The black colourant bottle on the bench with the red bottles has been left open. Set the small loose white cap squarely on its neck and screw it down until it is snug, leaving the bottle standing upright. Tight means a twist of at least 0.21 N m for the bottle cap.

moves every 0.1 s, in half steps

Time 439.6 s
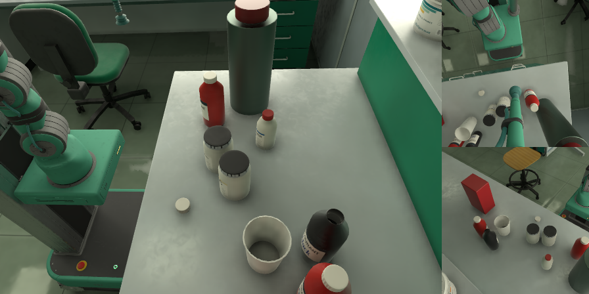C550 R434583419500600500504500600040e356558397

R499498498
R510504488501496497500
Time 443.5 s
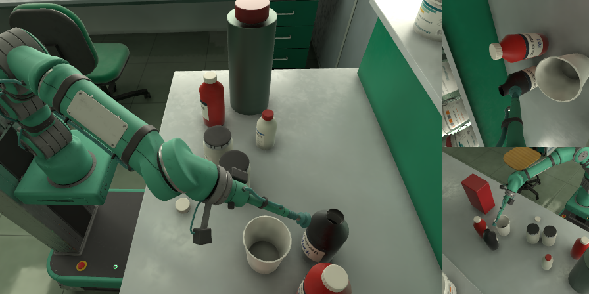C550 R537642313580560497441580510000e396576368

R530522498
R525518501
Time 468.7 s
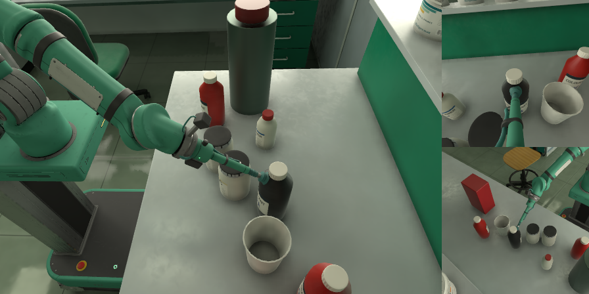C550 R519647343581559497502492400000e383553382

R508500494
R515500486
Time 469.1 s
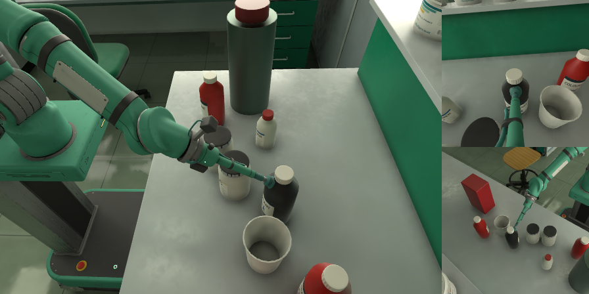C550 R523647339580560497502493400000e387554380

R551498463
R558500459
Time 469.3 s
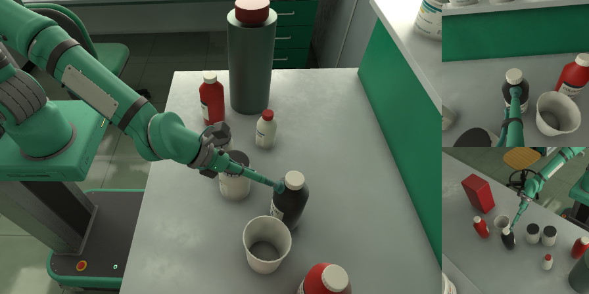C550 R529647335580560497502493400000e392555377

R559500457
R555500454
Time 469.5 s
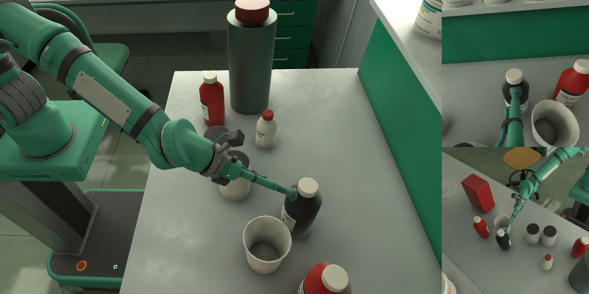C550 R535647330580560497502493400000e398556373

R551498450
R544498444
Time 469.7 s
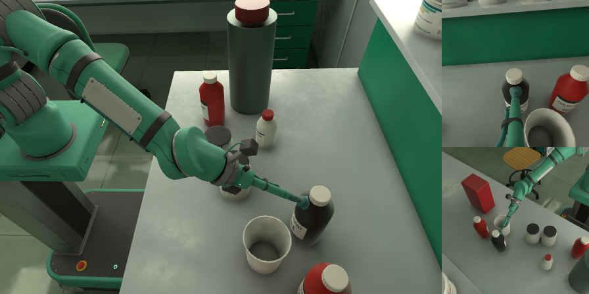C550 R540647325580560498502493400000e403558369

R529500443
R517500449
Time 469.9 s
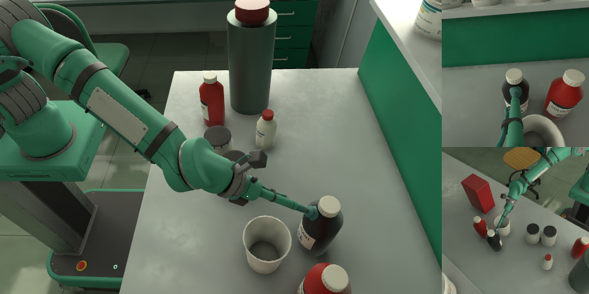C550 R543647318580559497502493400000e407561366

R508500462
R503500476
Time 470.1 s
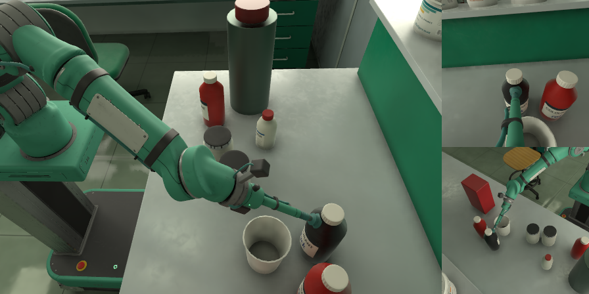C550 R543647315580559497502493400000e408562363

R503500487
hold
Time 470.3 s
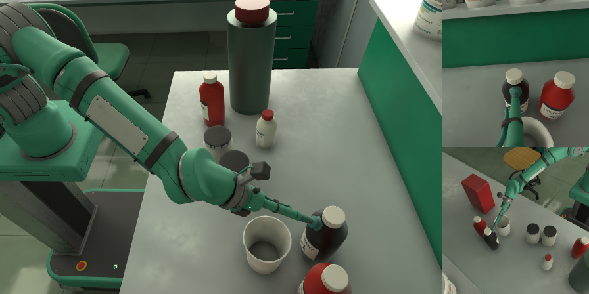C550 R543647314580559497502493400000e408562362

hold
hold
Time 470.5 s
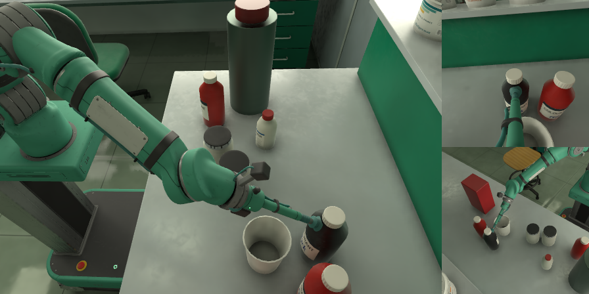C550 R543647314581559497502492400000e408562362

hold
R503502501500500500530
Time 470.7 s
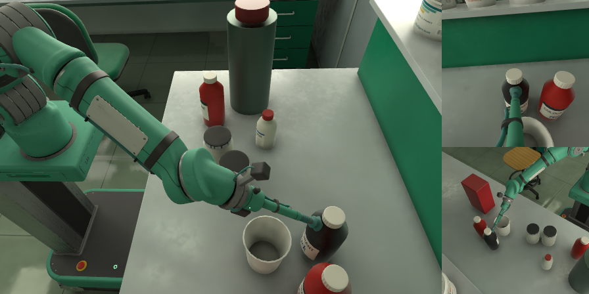C550 R543647314581559497502492400000e408562362

hold
R500500500
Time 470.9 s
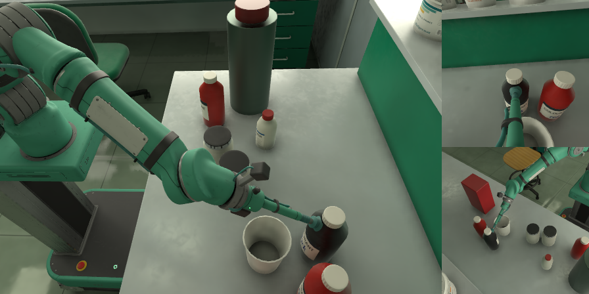C550 R543647314581559497502492400040e408562362

hold
hold
